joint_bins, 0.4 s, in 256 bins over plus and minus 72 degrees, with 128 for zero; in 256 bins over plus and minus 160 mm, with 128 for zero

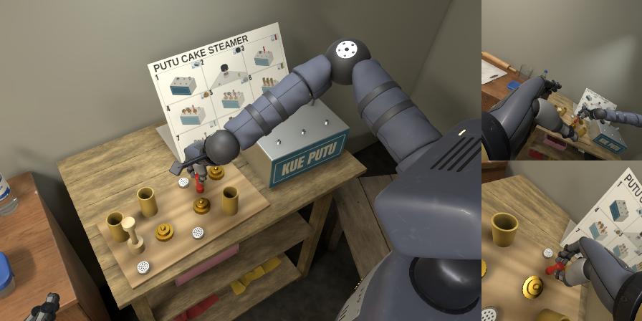R joints 107 29 -121 102 60 -69 104, 591 -143 75, 0 0 -100, 93 -36 0, 14, tips 15 34 124, 24 62 126, 6 63 125, -10 40 64, -21 39 58. L joints 28 42 49 133 100 -97 73, 350 292 401, 22 -92 -32, -97 -18 -15, 96, tips 15 12 123, 21 -106 124, 4 -106 125, -13 -107 122, -28 -104 102. Torso joints 624. Camera 133 315 859, 38 -54 -75, -80 -59 2

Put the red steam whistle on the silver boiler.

137 137 127 142 119 123 141 1 127 126 128 128 128 128 128 128 128 128 128 126 128 129 126 128 128 128 128 128 128 128 255 128 128 128 128 128 128 128 128 128 128 128 128 128 128 128 128
